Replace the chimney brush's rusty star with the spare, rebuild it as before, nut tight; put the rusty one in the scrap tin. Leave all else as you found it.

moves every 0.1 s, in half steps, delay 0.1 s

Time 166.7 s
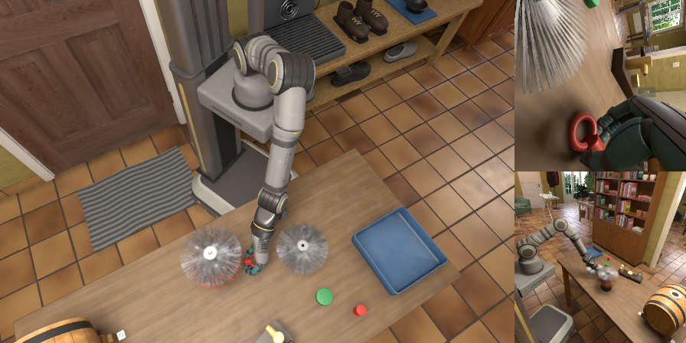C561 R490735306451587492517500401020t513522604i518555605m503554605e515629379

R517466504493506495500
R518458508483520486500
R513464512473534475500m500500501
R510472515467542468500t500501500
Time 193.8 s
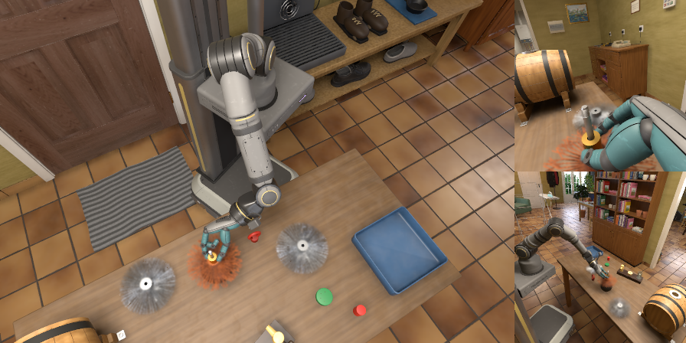C561 R468708303483560422402500521009t513523605i513553605m505537562e484622382

Rm500500497
Ri502486496m500500497
hold
Rt501513496m500500497
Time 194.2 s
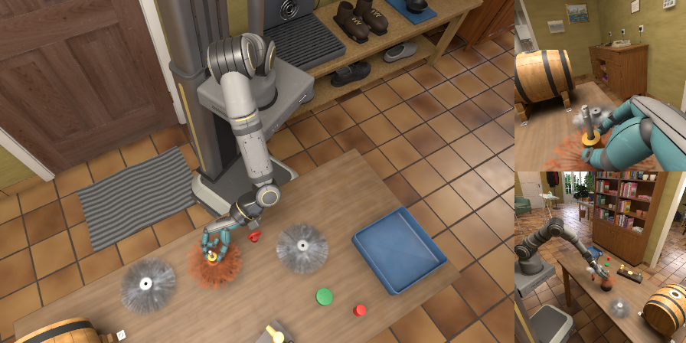C561 R468708303483560422402500521007t513525604i513552606m505537558e484622382

hold
hold
R500480500m500500498
R500458500
R500430500
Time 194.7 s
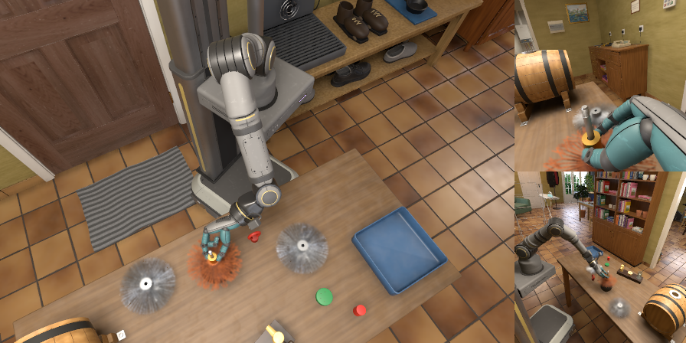C561 R468707303484560422402500521007t513525604i514552606m505537555e484621383

R502412499m500501498
R502402499
R504406499
R516430494
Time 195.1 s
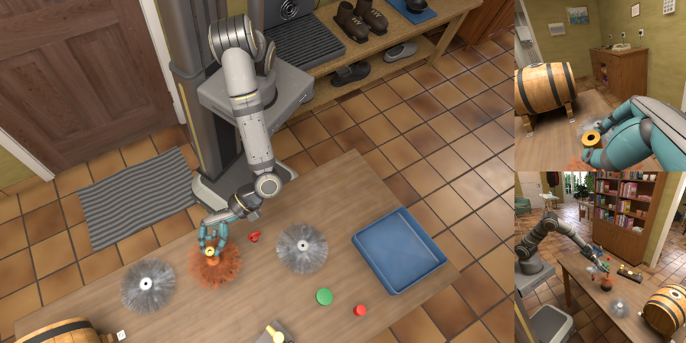C561 R468692303484560422402500521008t513525604i514552606m506538553e485613390

R529458488500498500500
R553494475500494500500e506510482
R572520467500492500500e508528464
R582546460500488500500
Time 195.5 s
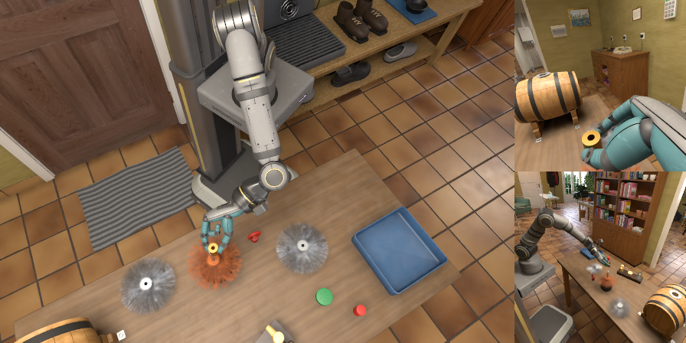C561 R473683301485560422402500519008t513525604i514552606m506538553e487610393

R587564459500486500500
R584576462498484501500
R578586464498484501500
R569594469500482500500t503513496
